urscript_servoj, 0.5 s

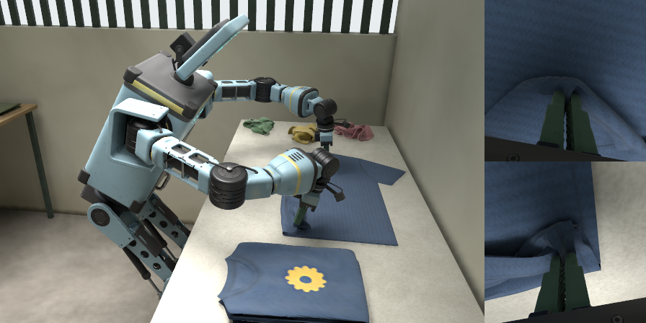R joints 108 35 -80 78 -89 104 -137, 544 -233 840, -30 0 -95, 0 -100 0, 3. L joints -63 146 88 72 84 -82 40, 646 250 849, 11 3 -99, 1 -100 -3, 5. Torso joints 363. Base. Camera 533 -1358 1540, -13 90 -41, 99 15 0
servoj([1.8858, 0.6042, -1.3902, 1.3536, -1.5473, 1.8130, -2.3859]) # right
rq_move(247) # right
servoj([-1.0918, 2.5541, 1.5343, 1.2601, 1.4590, -1.4292, 0.6945]) # left
rq_move(244) # left
set_torso([0.363])
set_base([0.000, 0.000, 0.0000])

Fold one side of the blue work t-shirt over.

servoj([1.9325, 0.6213, -1.4367, 1.3838, -1.4940, 1.8061, -2.3651]) # right
rq_move(255) # right
servoj([-1.0088, 2.5378, 1.4604, 1.3050, 1.5389, -1.4370, 0.7168]) # left
rq_move(240) # left
set_torso([0.362])
